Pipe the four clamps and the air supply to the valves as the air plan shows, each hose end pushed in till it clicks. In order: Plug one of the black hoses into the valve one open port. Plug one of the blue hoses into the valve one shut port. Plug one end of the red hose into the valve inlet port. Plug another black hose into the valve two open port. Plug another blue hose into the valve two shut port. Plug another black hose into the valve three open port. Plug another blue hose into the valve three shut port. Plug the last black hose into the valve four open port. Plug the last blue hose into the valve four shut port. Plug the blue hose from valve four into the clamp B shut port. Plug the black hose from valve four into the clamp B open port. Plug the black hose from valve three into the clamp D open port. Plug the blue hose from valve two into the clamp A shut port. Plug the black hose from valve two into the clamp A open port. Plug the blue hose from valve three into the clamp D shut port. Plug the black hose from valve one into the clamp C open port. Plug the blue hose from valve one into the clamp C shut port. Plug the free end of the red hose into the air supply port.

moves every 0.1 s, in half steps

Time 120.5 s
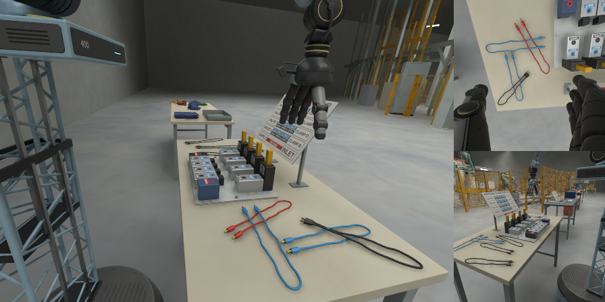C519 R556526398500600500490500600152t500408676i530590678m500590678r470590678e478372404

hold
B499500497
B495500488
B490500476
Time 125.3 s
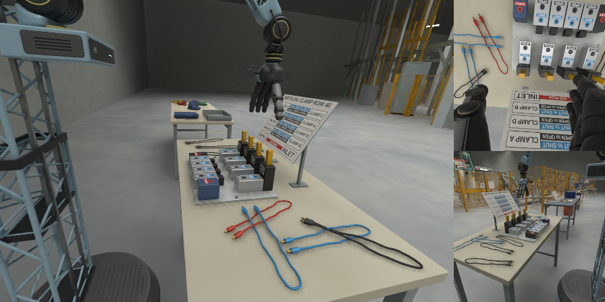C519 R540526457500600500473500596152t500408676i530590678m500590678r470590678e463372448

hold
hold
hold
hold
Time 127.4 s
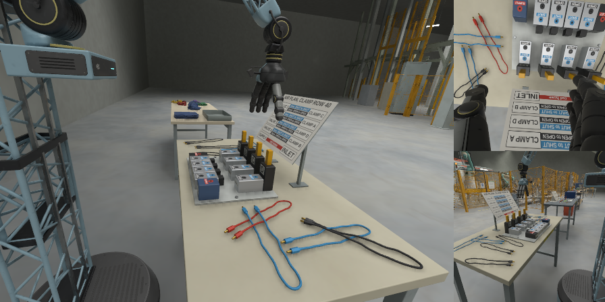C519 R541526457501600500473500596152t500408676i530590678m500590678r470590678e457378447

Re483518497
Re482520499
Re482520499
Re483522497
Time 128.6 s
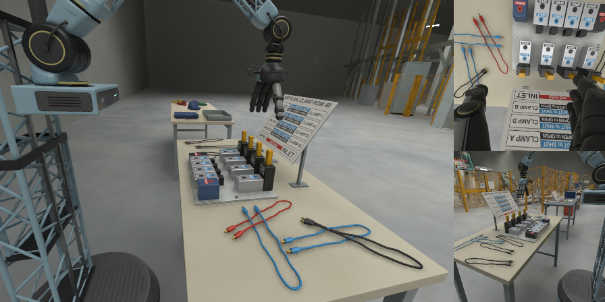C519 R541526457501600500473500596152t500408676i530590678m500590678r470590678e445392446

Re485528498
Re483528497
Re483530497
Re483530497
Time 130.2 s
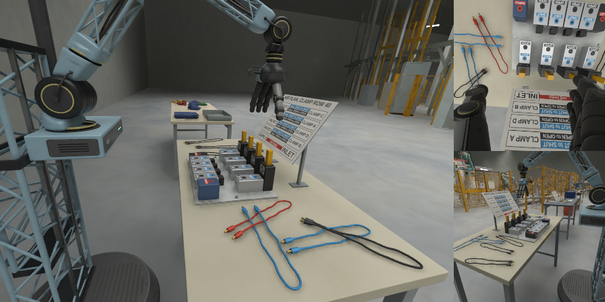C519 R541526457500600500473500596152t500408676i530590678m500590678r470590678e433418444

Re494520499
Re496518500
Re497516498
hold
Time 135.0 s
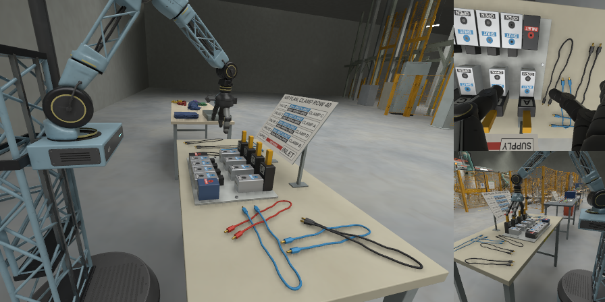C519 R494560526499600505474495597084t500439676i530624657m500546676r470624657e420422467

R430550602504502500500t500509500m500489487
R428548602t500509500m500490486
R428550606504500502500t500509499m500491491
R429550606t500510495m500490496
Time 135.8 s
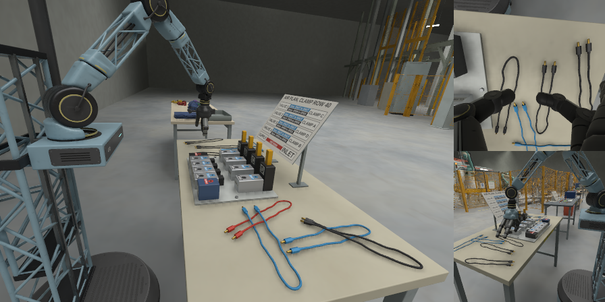C519 R464581571498600508476492597034t500464660i530624657m500522660r470624657e417434493

R446536577504500500500t500508496e487530552
R461526555t500506499m500498500e491522536
R477516535t500506501e495514522
R490506516t500506501e500506510
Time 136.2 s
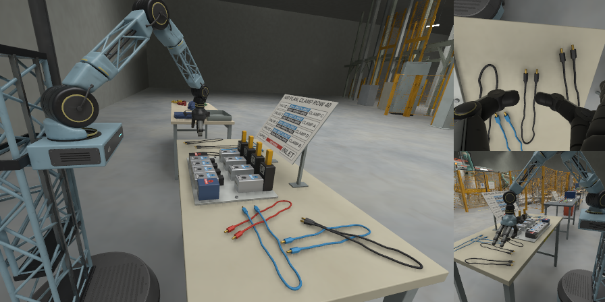C519 R457586582498600509476491597025t500472658i530624657m500520660r470624657e415439502

Rt500505500
Rt500505500
R500500498t500501499i500500501m500497499r500500501
R500502498t500501500m500499500
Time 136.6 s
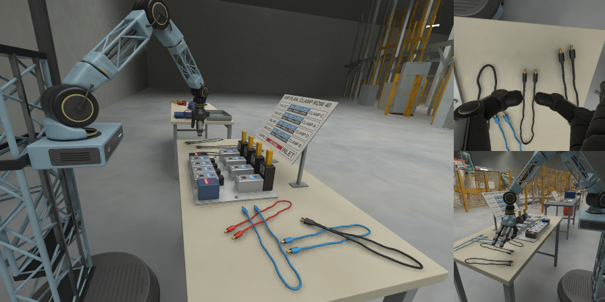C519 R457587582498600510476490597019t500476658i530625657m500519660r470625657e415439503

R500516498502500502500t500500499m500499499
R500532496504500502500t500502500m500501500
R500556494508500502500
R498570492510498502500
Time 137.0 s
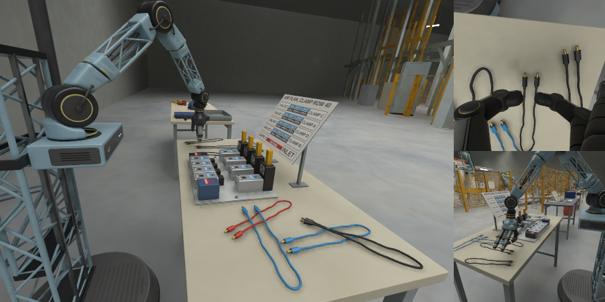C519 R457595581496599513476486596018t500477658i530624657m500519660r470624657e419442503

R500562492508498502500i500500499r500500499
R500542494
R500520498504500500500i500501499r500501499
hold
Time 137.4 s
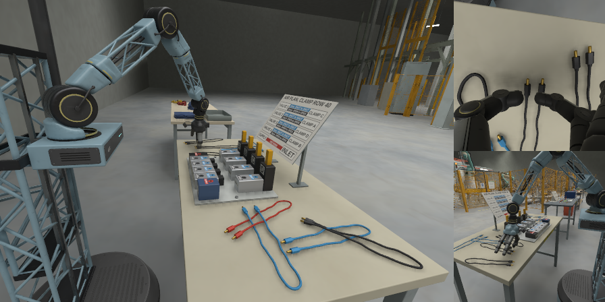C519 R456603581496599516475483595018t500478658i530624657m500519660r470624657e424446504

hold
hold
hold
R500504498
R502508496
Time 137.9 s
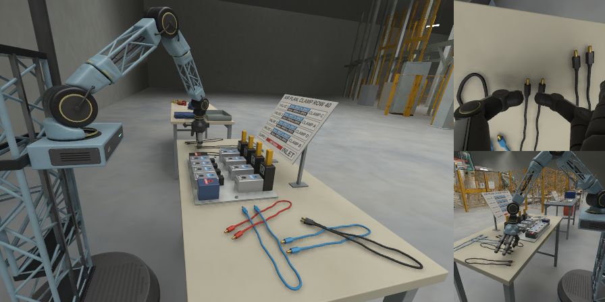C519 R457604581496598517475483595018t500478658i530625657m500519660r470625657e425446504

R504510496
R504508496
R502508496
R502508496
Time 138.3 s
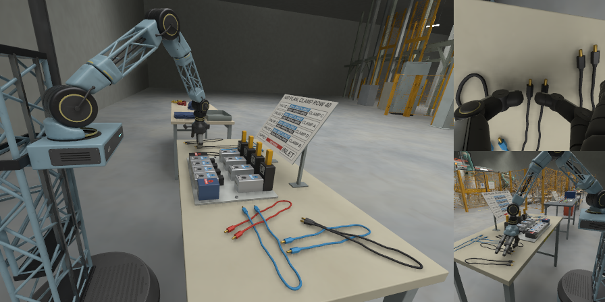C519 R457606580496598517475483595018t500478658i530625657m500519660r470625657e426448504

R502510498
R502510498
R500510498
R500508498
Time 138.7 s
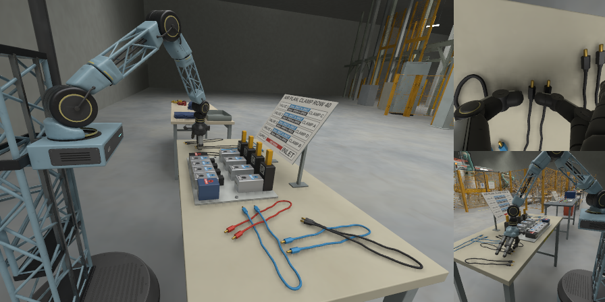C519 R458608579496598517475483595018t500478658i530625657m500519660r470625657e427449505

R500510500
R500510500
R500510500500502500500
R500508500
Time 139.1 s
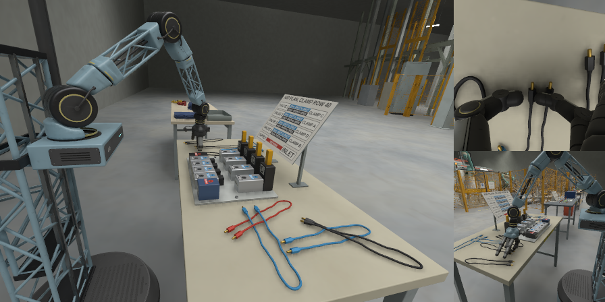C519 R458610579496599517476483595018t500478657i530625657m500519660r470625657e427450506

R500498500500498500500
R500498500500498500500t500500501
hold
hold
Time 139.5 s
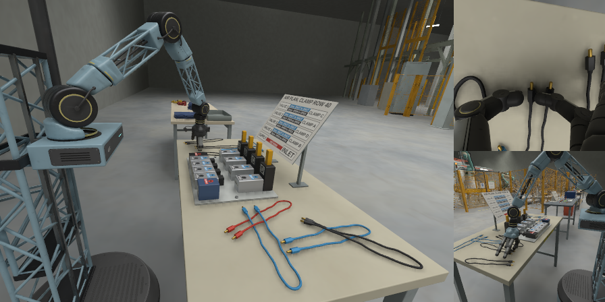C519 R458610579496599517475483595018t500478658i530625657m500519660r470625657e427450506

hold
hold
R502500490
R506500480
R507498476
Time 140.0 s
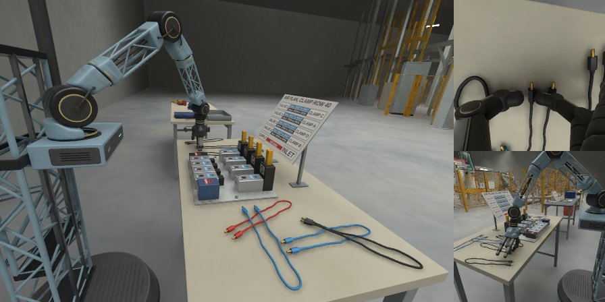C519 R458610577496599517475483595017t500479658i530625657m500519660r470625657e428449504

R506500480
R504500492496500500500
R500498504492500498500
hold
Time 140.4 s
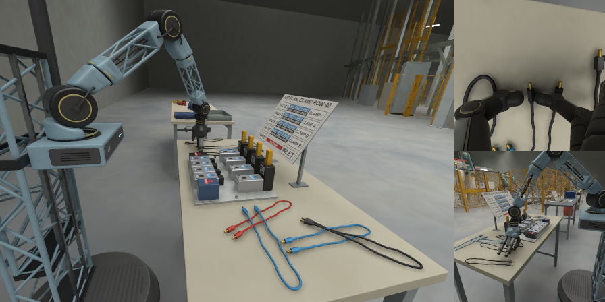C519 R459610575496599514475485596017t500479658i530625657m500519660r470625657e427449505

R498498504496500498500
hold
R500500500500500500500
R498500500
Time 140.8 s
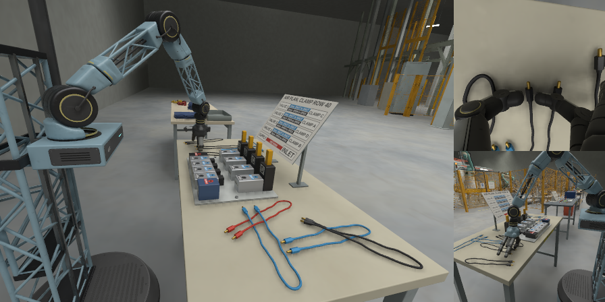C519 R459609576497599513475487596017t500479658i530625657m500519660r470625657e426449506

R500500498500498500500
R498504500498492500500
R498508502496486498500
R498510502496482498500
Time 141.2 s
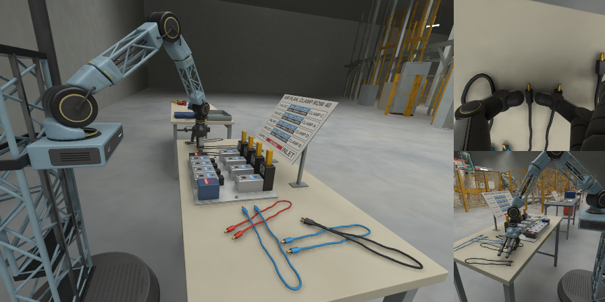C519 R459610576497599511470489595017t500479657i530625657m500519660r470625657e426450507

R500498500500502500500
R502498500502508502500t500499501
hold
hold
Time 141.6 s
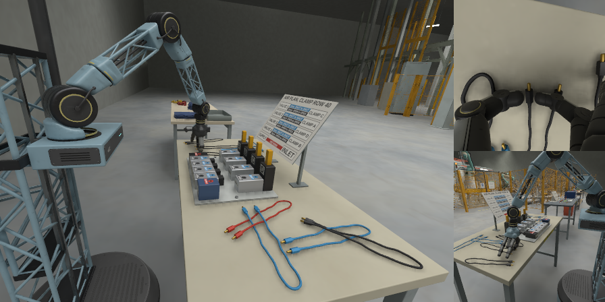C519 R459610576496599511470488595017t500479658i530625657m500519660r470625657e426450507

R500500500
hold
R500500500500498498500t500501500m500499500
Rt500505500m500495500
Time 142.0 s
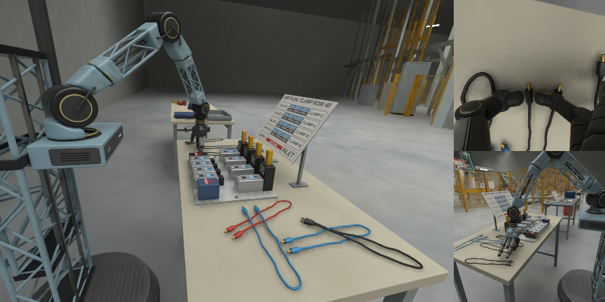C519 R459610576497599511469489594017t500479658i530625657m500519660r470625657e426450507

R500500500500498500500
Rt500504500m500495500
Rt500504500m500495500
Rt500501499i500499501m500495498r500499501
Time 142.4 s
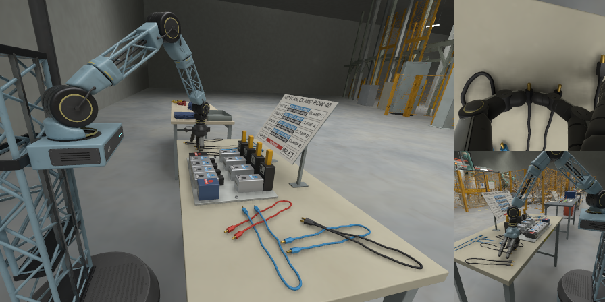C519 R459610576497599511468489594008t500483658i530625657m500514661r470625657e426450507

Ri500497503r500497503
Rt500503498i500495504m500494497r500495504
Rm500495498
Ri500497502r500497502
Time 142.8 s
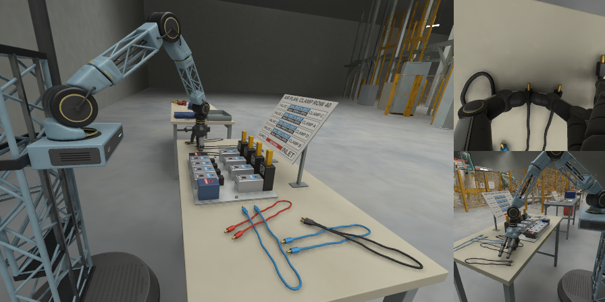C519 R459610576497599511468489594006t500483657i530620661m500513660r470620661e426450507

Ri500498502r500498502
hold
R500496500
R500488500
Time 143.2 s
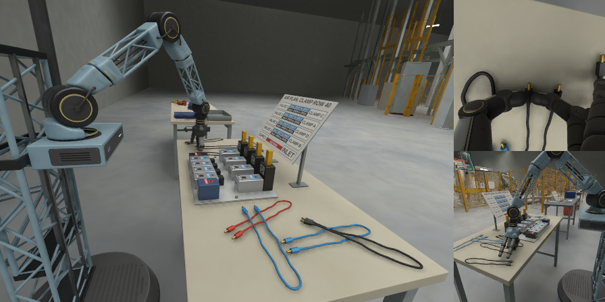C519 R459609576497599511468489594006t500483657i530618663m500512660r470618663e426450507

R504472500500500498500
R512454502500500496500
R522434505500502494500t500504498m500494497r500499500
R530416509500502490500i500499501m500493497r500499501
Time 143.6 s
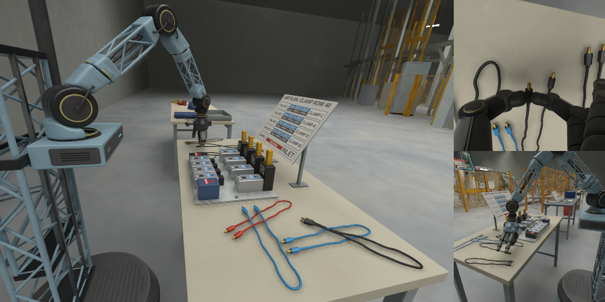C519 R462598577500599511469490594006t500484657i530618663m500512660r470617663e423445504

R540398511502502488500t500505498m500492496r500498502
R548386511502502486500r500497502
R556382511500502484500t500506497i500501499m500491495r500501499
R556380515500502482500t500507497i500501499m500490495r500502499
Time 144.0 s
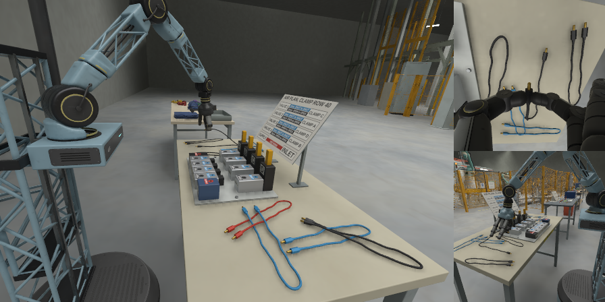C519 R473574579511599512469492595005t500484658i530617664m500512660r470616664e415435497

R556378517502504480500m500489494r500498501e456466481
R558376515502504480500t500508496i500501499m500488493r500498501e458470483
R556376517502502482500m500487493r500500499e466474483
R558378517502502482500t500509495m500486492r500505496
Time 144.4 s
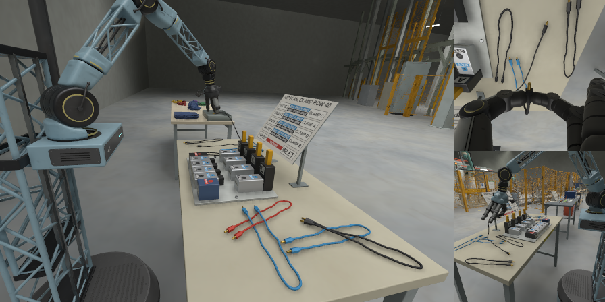C519 R484550582523596513470494595005t500484658i530615666m500513660r470611668e407428493

R560380515502504482500
R562382515502504480500i500502498m500484491r500505496
R570386516502502480500
R577394520502502482500t500510494i500502498m500483489r500504497
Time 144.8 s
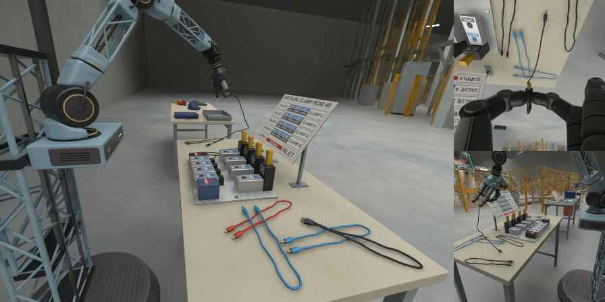C519 R500521586537592514471497596005t500484658i530611668m500512661r470612668e404426491

R587404522502502482500
R595412524504502480500t500511493i500504497m500482488r500503497
R601418524504504480500
R603424524504504480500t500512493i500504497m500480487r500502499
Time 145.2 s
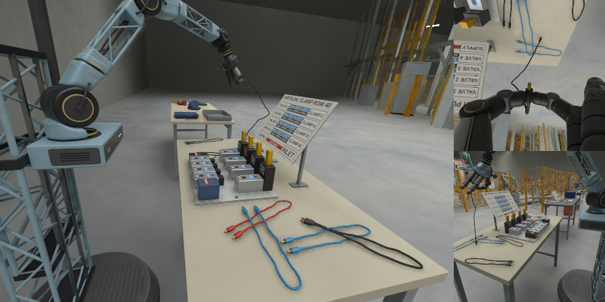C519 R521502591549586514474499596005t500484658i530611668m500512661r470610669e409430495

R591438522504502482500
R570454516502502484500t500513492m500479486
R534478507
R498506500t500514492i500502498m500478485r500499501
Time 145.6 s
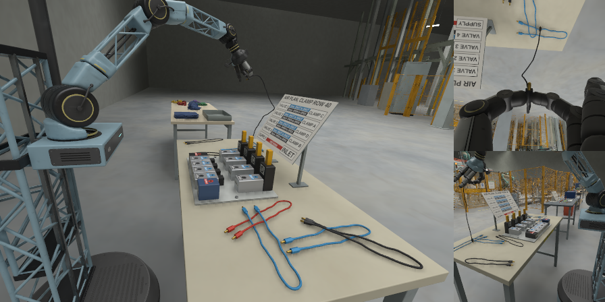C519 R533495594556582514475501597005t500484658i530611668m500512661r470614666e416437500

R458536489
R426556480500500504500t500514491i500502498m500476484
R403572474498500508500
R397580472496500510500t500515490i500504497m500475482e443462479
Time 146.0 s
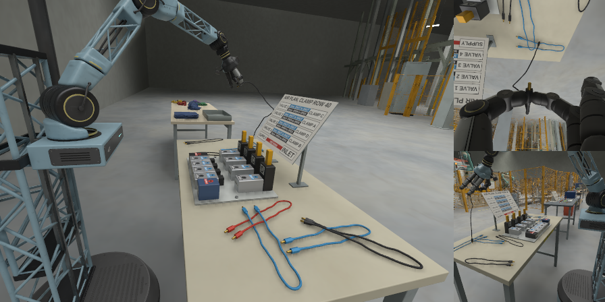C519 R517508590553584514475500597005t500485658i530607671m500512661r470613667e407430495

R395584470496500510500e448468483
R395582472496500512500t500516490m500474481r500499501e456474483
R397582470496500512500
R397584470496500512500t500517489i500504497m500473480r500498501
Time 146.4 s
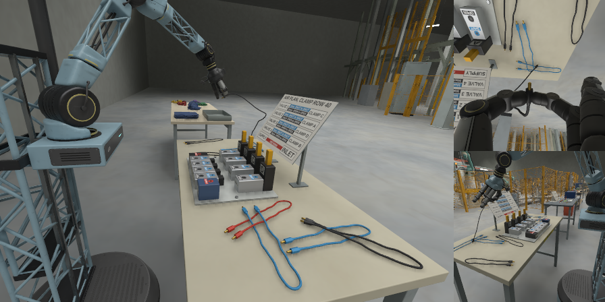C519 R494526584547587512474500597004t500485658i530607671m500512661r470611668e396423491

R397586472496502512500
R399588474496502512500m500471479
R405592474496500512500
R405594474496500514500t500518488i500503498m500470478r500503498
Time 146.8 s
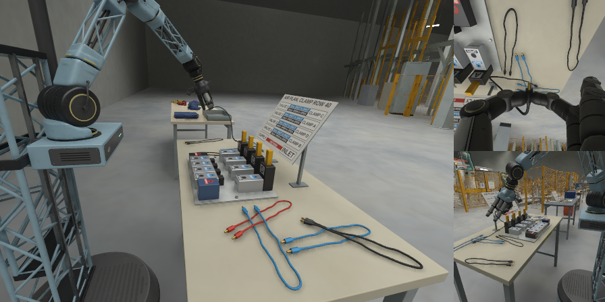C519 R473546578540591510475500597004t500485658i530606672m500512661r470606672e390421490

R407596474496500514500
R409596474496500512500t500519487m500469476
R407598474496500512500
R407596476496500512500
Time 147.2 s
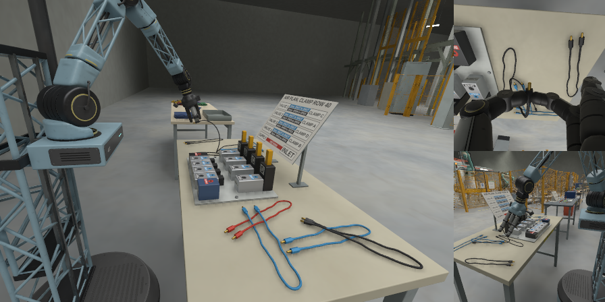C519 R452567573532595507475501597004t500485658i530606672m500512661r470606672e387423494

R409594476498500510500
R409592474498500510500i500502498m500468475r500502499
R409586474498500510500e477520537
R411578474498500508500
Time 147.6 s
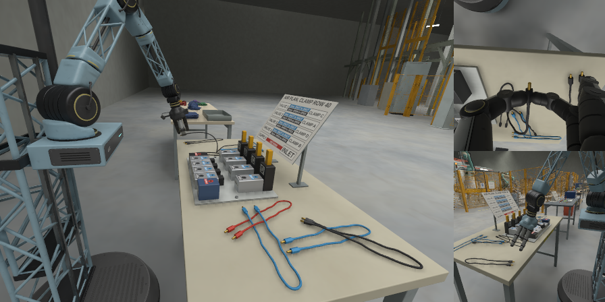C519 R433587567526596506475500597004t500485658i530603674m500512661r470607671e383427502

R413568476
R415560476498500504500
R419554478
R423550480
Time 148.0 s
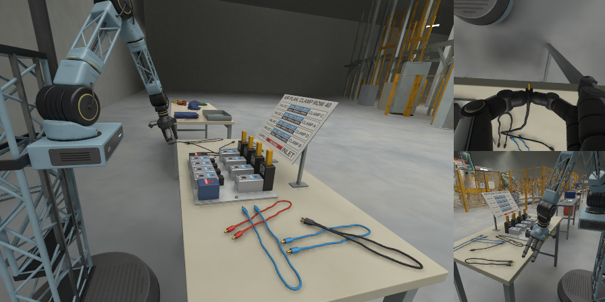C519 R417598563524597505475501597004t500485658i530602674m500512661r470608670e374431509

R434546482
R446544483
R458542487
R468538491
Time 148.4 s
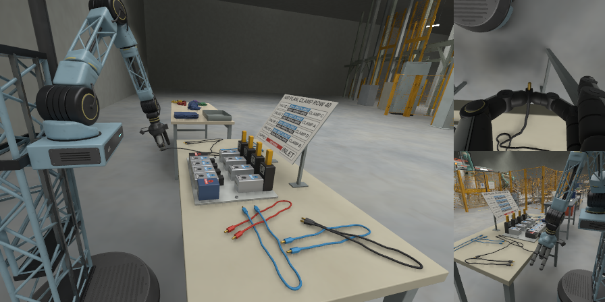C519 R404609560524597505475501597004t500485658i530602674m500512661r470608670e364436516

R480532494
R488526496
R490518496
R494510498
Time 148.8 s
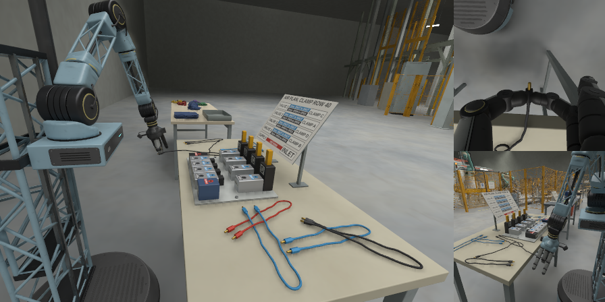C519 R401614559524597505475501597004t500485658i530602674m500512661r470608670e360440520

R498504500
R500502500
hold
hold
R500490500
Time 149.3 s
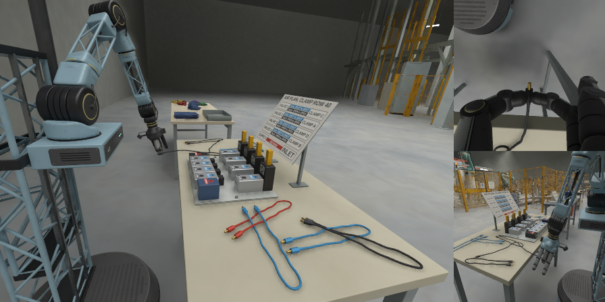C519 R401615559523597505475501597004t500485658i530602674m500512661r470608670e360440520

R500480500
R502464500
R506448500
R516430504500500498500
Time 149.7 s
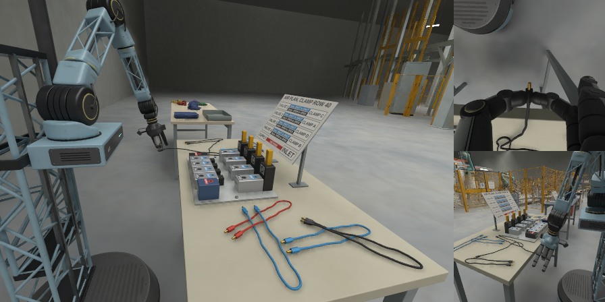C519 R401608559523597506475500597004t500485658i530602674m500512661r470608670e362435515

R528416507502500496500
R542406511502500496500
R554400515500500496500
R568398518500500494500
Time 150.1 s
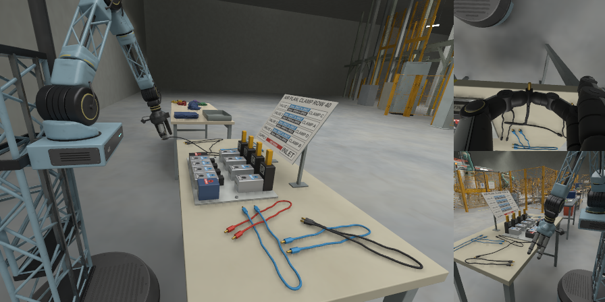C519 R410588561526596507475500597004t500485658i530602674m500512661r470608670e366424500

R577398520500500492500
R583398522502500492500
R587400524502500492500
R589402524502500492500
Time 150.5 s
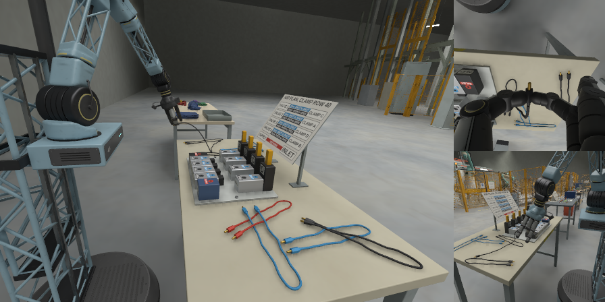C519 R425568565530595508475500597004t500485658i530602674m500512661r470608670e372417488

R591404524502500492500
R593406524502500492500e514492480
R593408524502502492500
R591408526502500492500
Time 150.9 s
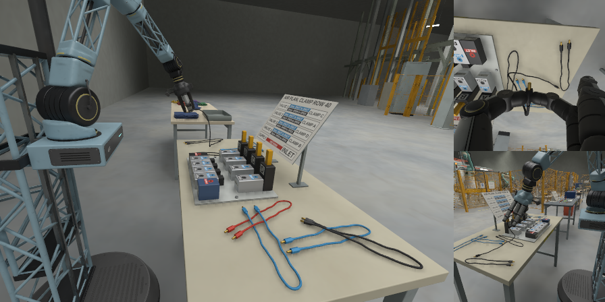C519 R447545571535593509475500597004t500485658i530602674m500512661r470608670e376415482

R593406526502500492500
R595406524502500492500
R593408526502500492500
R593414526502500492500
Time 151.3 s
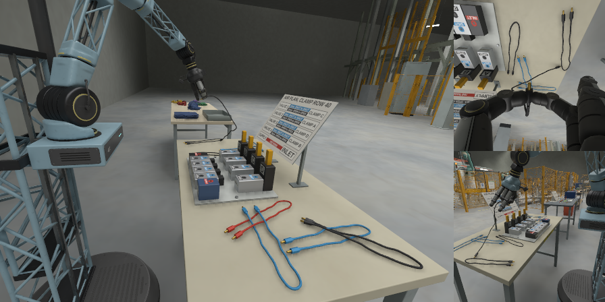C519 R467525577540591510475500597004t500485658i530602674m500512661r470608670e382415481

R591422524502500492500
R589434524502500492500
R587444524504500490500
R587458522504500490500
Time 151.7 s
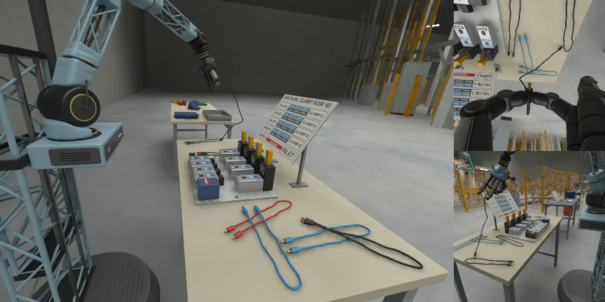C519 R487510582544589511475501597004t500485658i530602674m500512661r470608670e388418485

R584466520502500492500e529524531
R584472520502500492500
R583474522504500490500
R583476520504500490500
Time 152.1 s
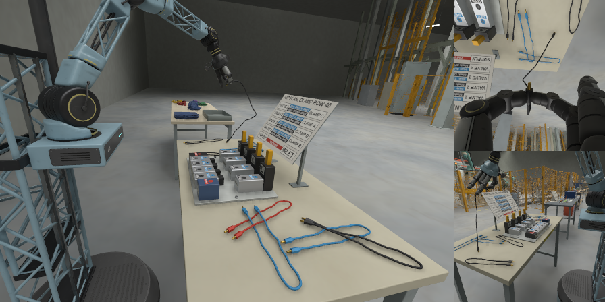C519 R505503587549586512475501597004t500485658i530602674m500512661r470608670e396424492

R582476520504500492500
R583476522504500492500
R583476522502500492500i500506496m500468473
R583474522502500490500
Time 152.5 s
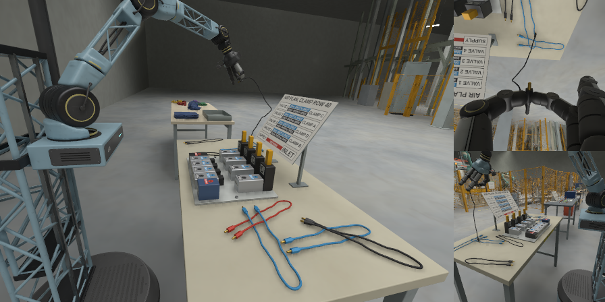C519 R523498591553584513475501597004t500485658i530602674m500512661r470608670e407432499

R583476522504500490500
R581476520504500492500
R576476516504498492500
R566480514502498492500
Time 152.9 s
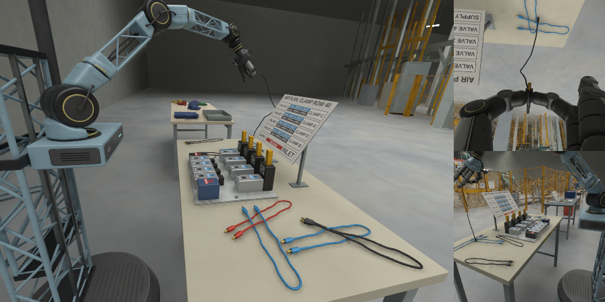C519 R540493596557581514475501597004t500485658i530603674m500512661r470608670e419443505

R552484513502500494500
R536490511
R524494507502500496500
R512494502
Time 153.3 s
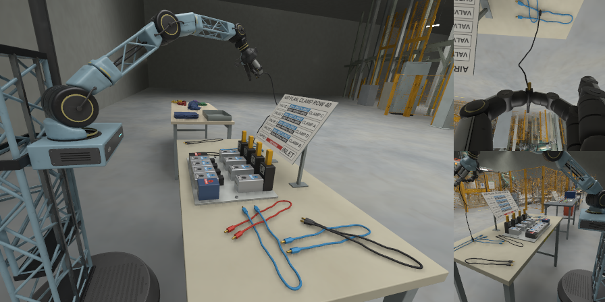C519 R548490598559580515475501597004t500485658i530603674m500512661r470608670e426451508

hold
hold
hold
hold
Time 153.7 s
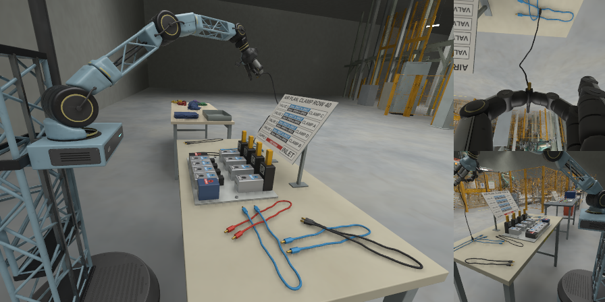C519 R549490598560579515475501597004t500485658i530603674m500512661r470608670e426451508

hold
hold
R490506496
R476516493500500502500
